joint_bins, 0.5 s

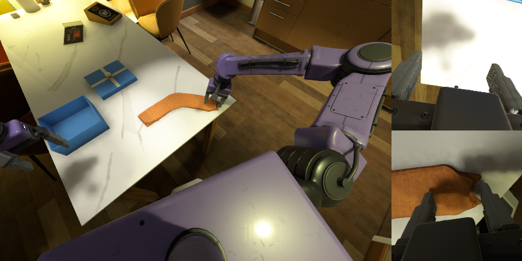R joints 118 64 49 114 -62 -76 100, 470 -271 775, 7 11 -99, -57 -81 -13, 64. L joints 148 80 44 123 -37 -117 98, 399 338 912, 0 0 -100, 33 -94 0, 94. Torso joints 619. Base. Head -23 63. Camera 108 -25 1314, 42 -18 -89, -39 -92 0

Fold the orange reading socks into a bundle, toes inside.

125 123 127 126 125 133 128 114 128 127 128 128 128 129 128 255 128 128 128 128 128 128
